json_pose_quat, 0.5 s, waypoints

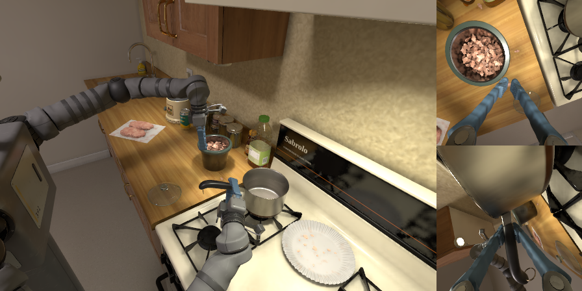R 660 -107 152, 45 89 -7, -29 8 -95, 10. L 651 137 166, 7 -4 -100, -43 -90 1, 6. Camera 355 -624 704, 36 75 -55, 91 -42 2
{"right": {"position": [0.660, -0.107, 0.152], "rotation": [0.681, -0.677, 0.272, -0.056], "gripper": 0.010}, "left": {"position": [0.651, 0.137, 0.166], "rotation": [0.013, 0.974, -0.223, 0.037], "gripper": 0.006}}

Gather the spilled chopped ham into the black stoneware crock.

{"right": {"position": [0.660, -0.107, 0.153], "rotation": [0.682, -0.678, 0.267, -0.061], "gripper": 0.000}, "left": {"position": [0.716, 0.186, 0.148], "rotation": [0.017, 0.965, -0.253, 0.063], "gripper": 0.008}}
